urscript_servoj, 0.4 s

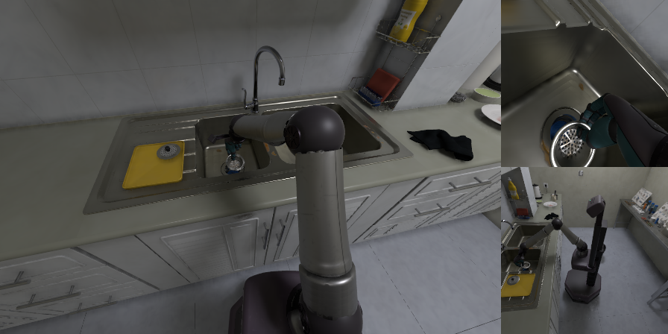R joints -13 42 15 79 -16 31 8, 620 259 733, -12 -6 -99, 89 43 -14, 0, tips 16 38 125, 22 49 121, 4 50 122, -10 40 66, -21 39 60. Torso joints 451. Base. Head 2 48. Camera 21 157 1335, 67 2 -75, 4 -100 0
servoj([-0.2287, 0.7287, 0.2684, 1.3865, -0.2796, 0.5452, 0.1411])
rq_move(255)
set_thumb([0.016, 0.038, 0.125])
set_index([0.022, 0.049, 0.121])
set_middle([0.004, 0.050, 0.122])
set_ring([-0.010, 0.040, 0.066])
set_little([-0.021, 0.039, 0.060])
set_torso([0.451])
set_base([0.000, 0.000, 0.0000])
set_head([0.0357, 0.8388])

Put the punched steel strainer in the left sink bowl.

servoj([-0.2695, 0.8037, 0.2443, 1.3263, -0.2936, 0.5287, 0.1663])
rq_move(254)
set_thumb([0.016, 0.052, 0.120])
set_index([0.020, 0.043, 0.117])
set_middle([0.005, 0.044, 0.119])
set_little([-0.021, 0.039, 0.059])
set_base([0.000, 0.000, -0.0001])
